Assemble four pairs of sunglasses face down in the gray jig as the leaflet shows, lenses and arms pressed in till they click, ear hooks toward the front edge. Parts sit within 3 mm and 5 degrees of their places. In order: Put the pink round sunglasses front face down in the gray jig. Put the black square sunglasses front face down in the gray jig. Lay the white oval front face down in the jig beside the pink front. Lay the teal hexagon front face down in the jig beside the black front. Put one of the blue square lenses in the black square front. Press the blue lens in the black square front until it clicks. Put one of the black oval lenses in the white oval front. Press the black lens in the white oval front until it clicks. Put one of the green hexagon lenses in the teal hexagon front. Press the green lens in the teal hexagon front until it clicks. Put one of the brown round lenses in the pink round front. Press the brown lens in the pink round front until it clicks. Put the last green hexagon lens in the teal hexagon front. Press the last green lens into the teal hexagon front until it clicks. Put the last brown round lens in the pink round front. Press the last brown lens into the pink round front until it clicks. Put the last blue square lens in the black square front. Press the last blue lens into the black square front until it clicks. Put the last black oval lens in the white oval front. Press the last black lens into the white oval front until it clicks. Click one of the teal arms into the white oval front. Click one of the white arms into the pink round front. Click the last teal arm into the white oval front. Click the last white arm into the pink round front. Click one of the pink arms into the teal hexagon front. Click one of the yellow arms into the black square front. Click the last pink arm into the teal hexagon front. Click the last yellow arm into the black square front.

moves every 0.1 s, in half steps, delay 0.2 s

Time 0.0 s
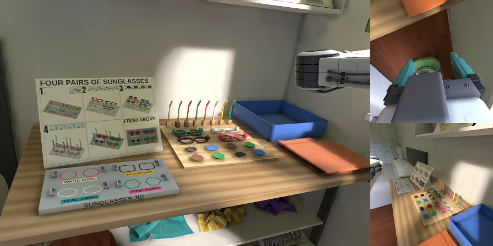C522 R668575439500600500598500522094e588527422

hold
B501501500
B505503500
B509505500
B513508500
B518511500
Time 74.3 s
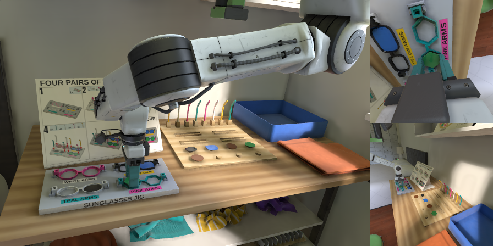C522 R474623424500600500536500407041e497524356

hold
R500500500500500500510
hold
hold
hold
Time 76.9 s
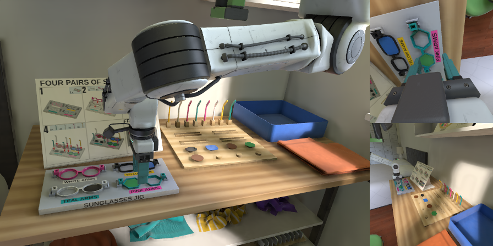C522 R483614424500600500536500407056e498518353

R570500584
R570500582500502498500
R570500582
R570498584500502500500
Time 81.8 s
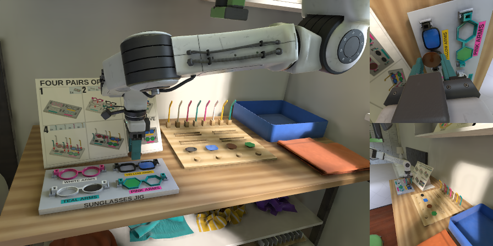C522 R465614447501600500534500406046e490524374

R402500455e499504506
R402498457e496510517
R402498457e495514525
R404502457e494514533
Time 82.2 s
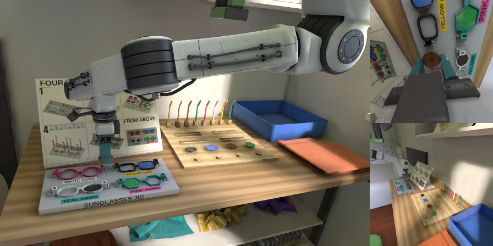C522 R443614437500600501535500406046e490526375

R417512461e493520541
R432518470500498502500e495524545
R460522483
R487524495
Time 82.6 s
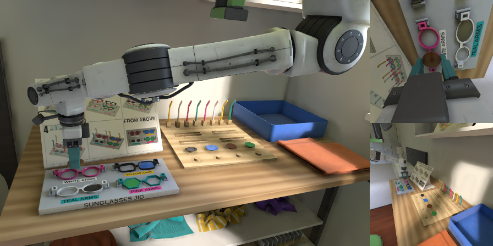C522 R425616429500600501536501407046e489531384

R498516502
R500508500
hold
hold
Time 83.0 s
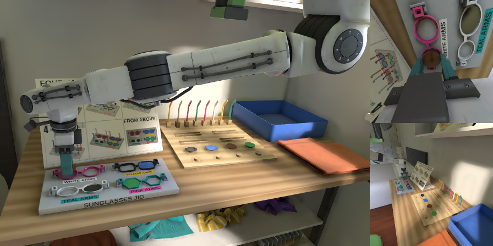C522 R423620429500600501536501407046e489533387

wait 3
R502504500498500500500
R502510500
R502512500
R500512500500502498500
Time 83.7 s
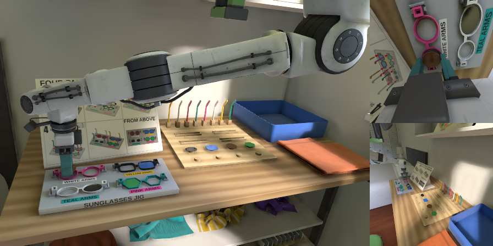C522 R423621429500600500536500407046e489534387

R500510500
R502508500500500500500
hold
R500500500
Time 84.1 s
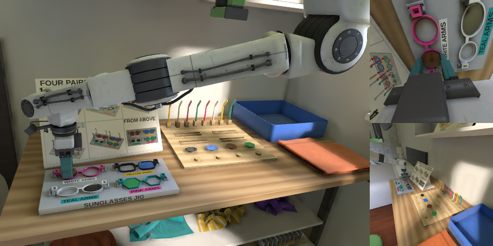C522 R423623429500600500535500406046e489535389

hold
hold
hold
R500500500500500500510
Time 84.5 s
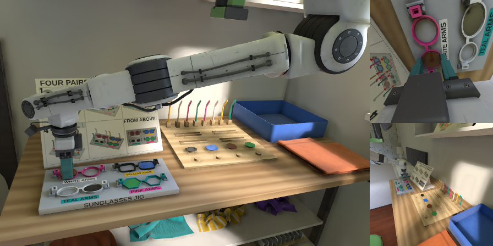C522 R423623428500600500536500407046e490535388

hold
hold
hold
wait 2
R500498502
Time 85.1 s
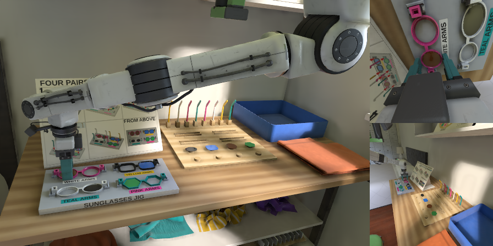C522 R423624428500600500536500407056e490536389

R496494515
R489490527
R488496536
R488506534
R492512521
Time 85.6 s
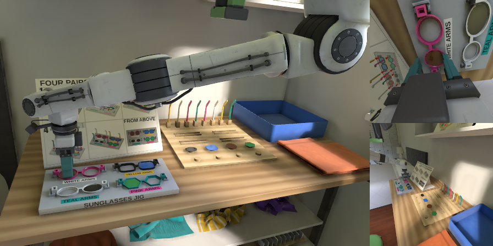C522 R422622433500600500536500407056e489536395

R497512506
R500514500
R500520500
hold
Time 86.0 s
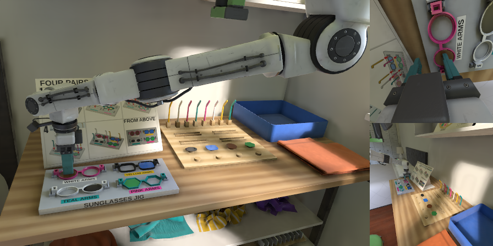C522 R421624436500600500536500407056e489537401

hold
hold
R502498500502502502494
R504476502
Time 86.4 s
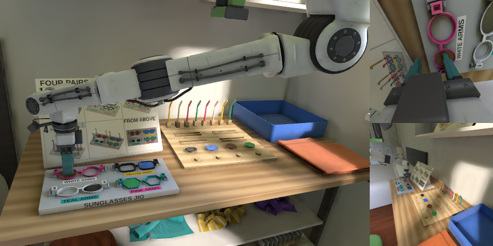C522 R421624436501600498536498407056e490538402

R521450512
R545440523e494448428
R572462532e497456438
R591486542e501474454
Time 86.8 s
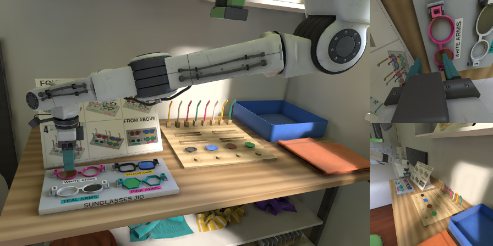C522 R424617438500600500535500406050e488531391

R600498547e504484463
R600498547e501486478
R598500547e502488486
R598500547e500492498
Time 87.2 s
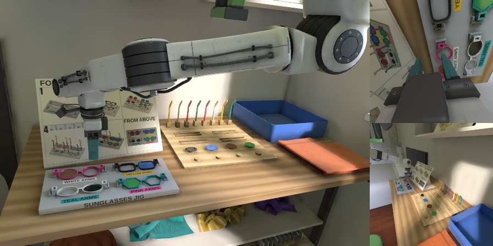C522 R443614447499600500535500406050e488526383

R598500547e498494504
R598498547e496492515
R598500545e496494517
R598500547500502500500e495498527
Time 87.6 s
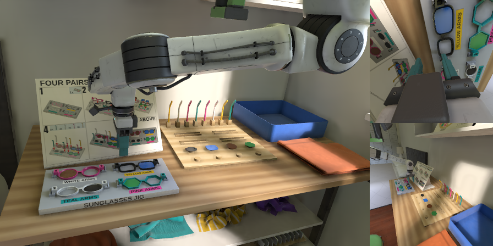C522 R465614456500600500535500406050e488524384

R598500547e496504531
R598498547e495502541
R598500547e495504547
R596500547e498510551
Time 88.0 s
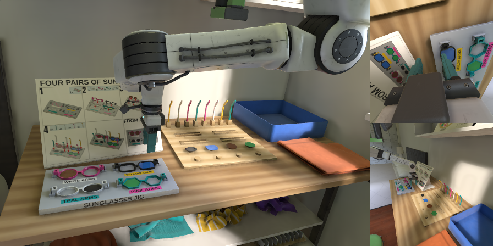C522 R486614466499600500535500406050e487524391

R596500545e499508557
R598498547
R598500547500502498500
R598500547
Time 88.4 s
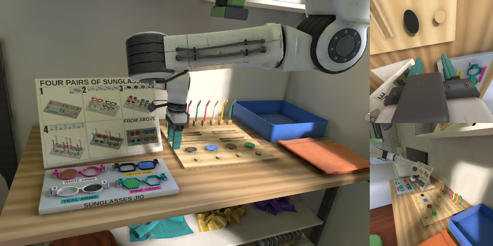C522 R507614476499600500535500406050e487526404

R596498545e513516577
R596498545e515512579
R596500545e522516584
R598500547e528520585
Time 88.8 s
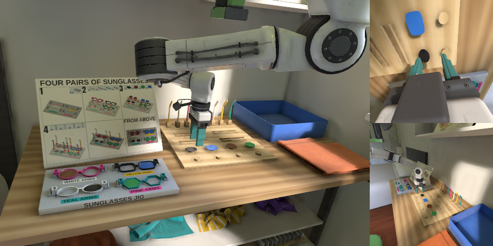C522 R528614486500600499534499406050e490530420

R598500547e534518587
R596500547
R596500547
R596498547502502500500
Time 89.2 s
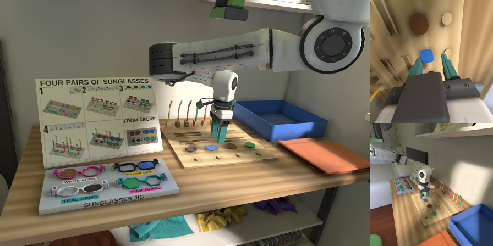C522 R550614495500600499534499406050e498534439

R598500545
R594502545e562510581
R583512539500500500500
R566520533
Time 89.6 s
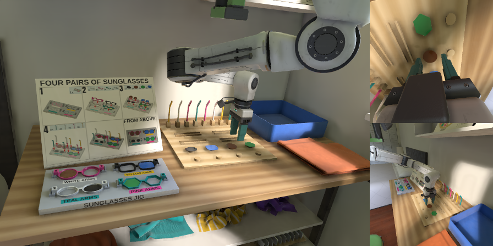C522 R571614505500600500533500406050e510538457

R540524517
R515522506
R502516502
R500508500
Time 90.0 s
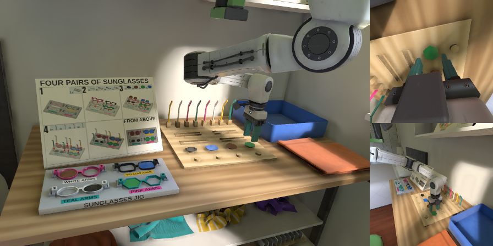C522 R583619510500600500533500406050e518541463

hold
hold
R500500500
hold
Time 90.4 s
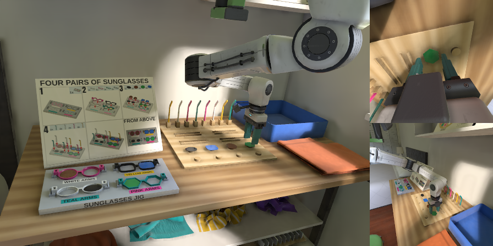C522 R583620511500600500533500406050e518542463

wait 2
R500510500
R500520500
R502522500
R502518500
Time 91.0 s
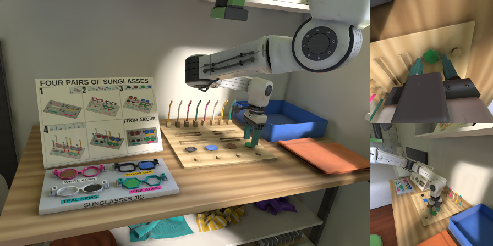C522 R583623511500600500533500406050e519543463

hold
R500502500
hold
hold
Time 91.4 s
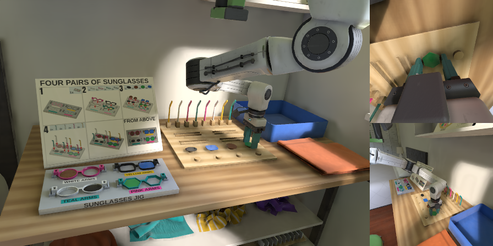C522 R583625511500600500533500406050e519545463

R500500500500502502487
hold
R500498500500500500500
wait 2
R500500500
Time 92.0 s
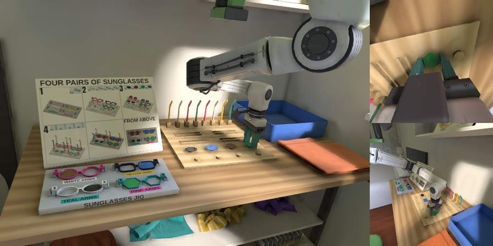C522 R583625511500600500532500405041e520544463

R500490500500500500495
R500470498
R486452487e477470493
R462446466e454462471
R439458447e439472445
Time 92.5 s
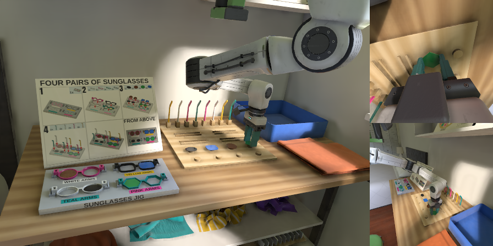C522 R583621510500600500532500405041e517541463

R428480434e435482427
R421496429498498500500e436488415
R419500427e439486408
R419500427e445480406
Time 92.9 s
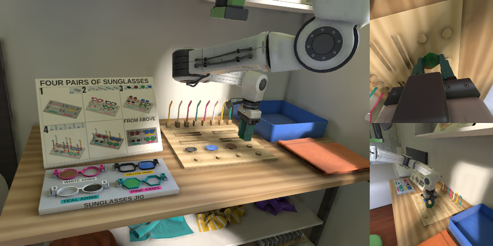C522 R569614499500600500533500405041e503536448

R419500427500498500500e450478399
R417500427e458478394
R417500427e463474394
R419500427
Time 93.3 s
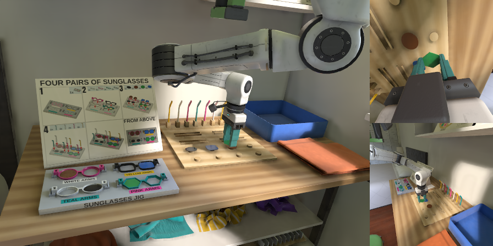C522 R551614483500600501534501406041e492532426

R419500427
R419498427
R419500427498498500500
R419500427
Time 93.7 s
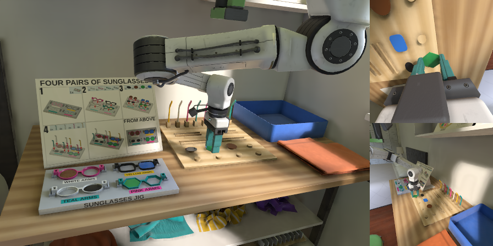C522 R533614468500600500534500406041e487526402

R417500427
R419500427e511462406
R419498427500498500500
R419498427
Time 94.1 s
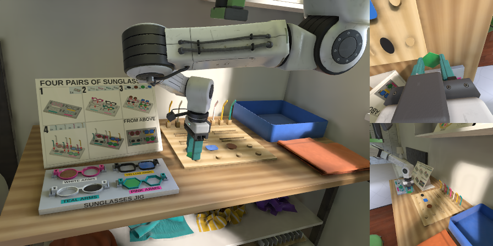C522 R515614452500600500535500406041e487519381

R417500427
R424506432
R435516441500498500500
R455522459
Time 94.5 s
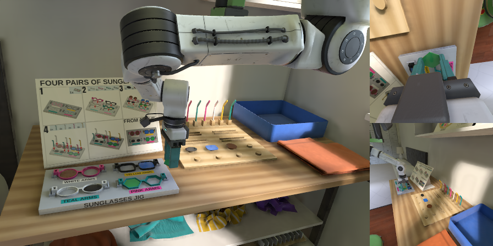C522 R497614437500600500536500407041e492514364

R480524480
R496520496
R500512500
R500504500
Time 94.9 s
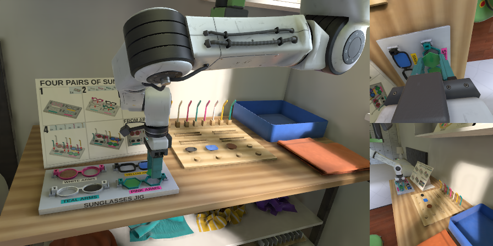C522 R489619430500600500536500407041e494517360

hold
hold
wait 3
R502506500500502500500e498498502
R504510498e498502504
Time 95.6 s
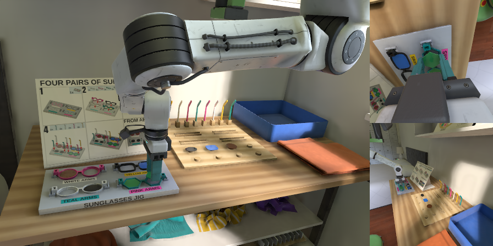C522 R489620430500600500536500407041e494517360

R502512498e500506500
R500512500e500510502
R500510500e500506500
R500506500
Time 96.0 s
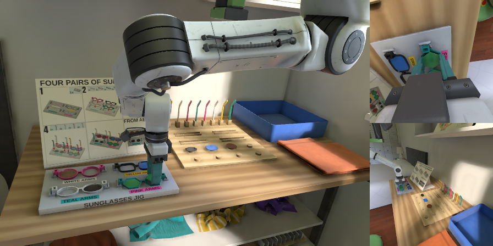C522 R489623429500600500536500407041e494518361

hold
R500500500
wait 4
R500502500
hold
hold
R500500500
hold
hold
hold
R500500500500500500510
hold
hold
hold
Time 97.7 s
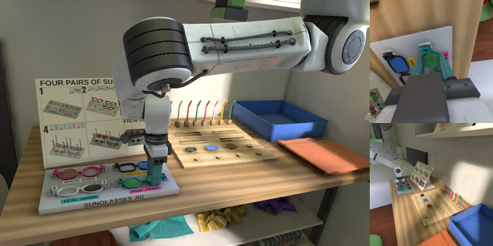C522 R489623429500600500536500407041e494519361

hold
hold
R504498496
R508494483
R511494471
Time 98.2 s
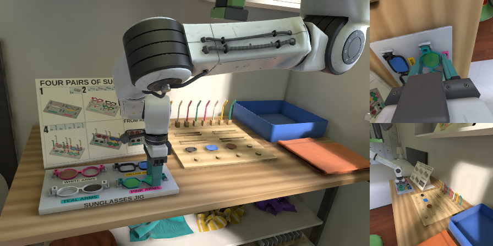C522 R489623429500600500536500407051e494519361

R512502466
R513508472
R506512485
R502514496
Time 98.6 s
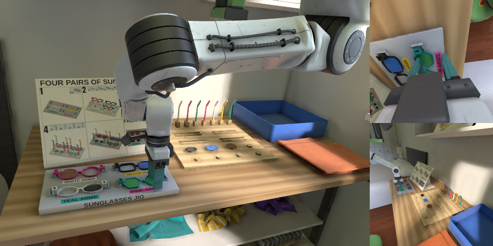C522 R491623423500600500536500407051e497518355

R500518498
R502522498
hold
hold
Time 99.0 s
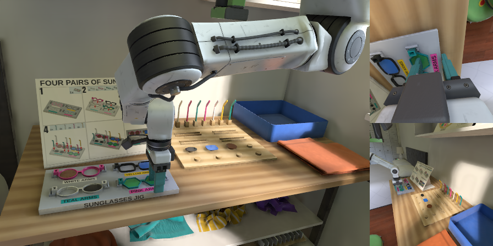C522 R492624422500600501535501407050e497518354

R502500498496500498506
R504478502
R516452518
R531442539
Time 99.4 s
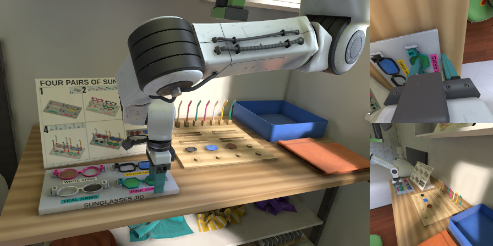C522 R492624422499600501535501407051e497517354

R549462561e473484545
R561484575e466504568
R568496581
R568498583500502500500
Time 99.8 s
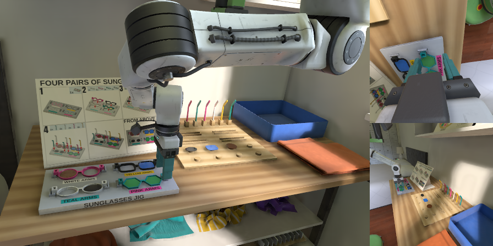C522 R500615432500600500536500407057e492514364

R570500582
R568500583
R568500581
R570500580
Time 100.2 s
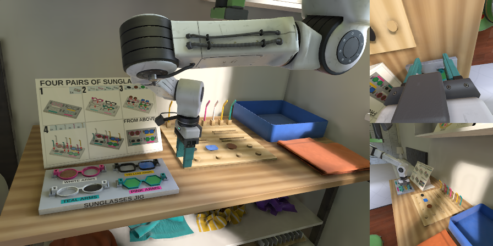C522 R515614450500600500535500406057e487521383

R570500582
R568500583500502500500e505528610
R568500581e511522609
R568500583e519522609
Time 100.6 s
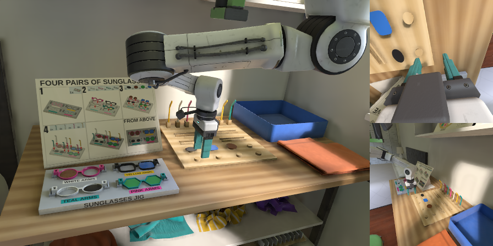C522 R531614467500600500535500406057e487528407

R568500583
R568498583
R568500581502502500500
R568502579
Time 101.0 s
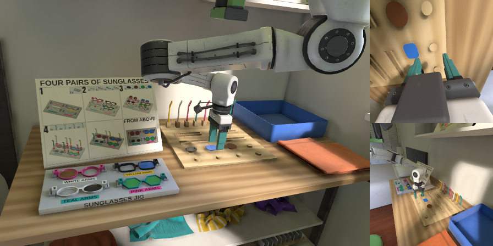C522 R546614485500600499534500406057e493533430

R558512570
R547522555e540516564
R526526531
R510522513
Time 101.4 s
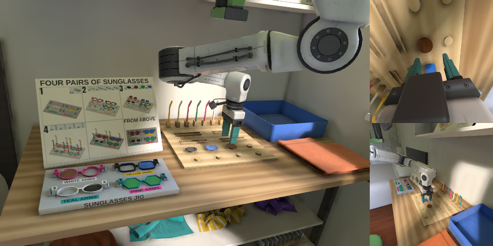C522 R560616501500600500533500406057e503537447

R500514502
R500508500
hold
hold
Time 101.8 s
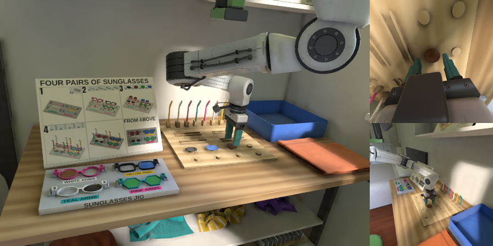C522 R562620503500600500533500406057e505539449

hold
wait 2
R502510498
R502520498
R502522500
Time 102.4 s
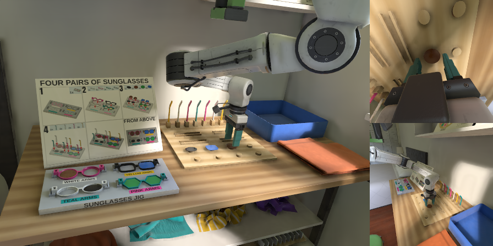C522 R562621503500600500533500406057e505540448

R500516500498502500500
R502508498
R502502498500500500500
hold
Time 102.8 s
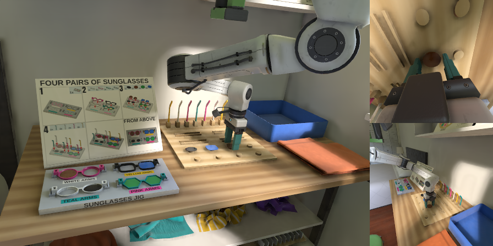C522 R562625503500600499532500405057e506542449

hold
R500500500500500500486
hold
hold
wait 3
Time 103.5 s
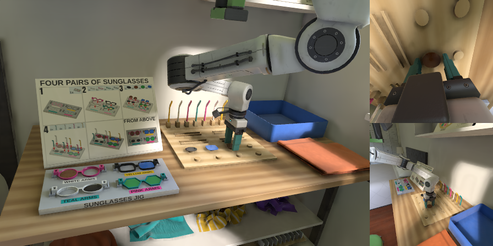C522 R562625503500600500533500405056e506542448

hold
hold
R500496500500500500495
R498478500
R493458495
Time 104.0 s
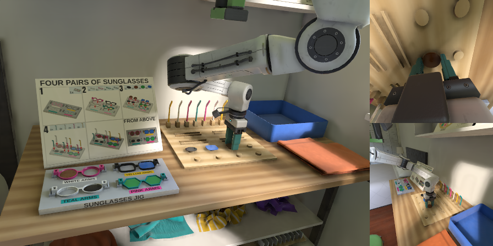C522 R562625503500600500533500405046e506542448

R471450477
R443452460e455462443
R423470446e451466421
R412490438e453474409
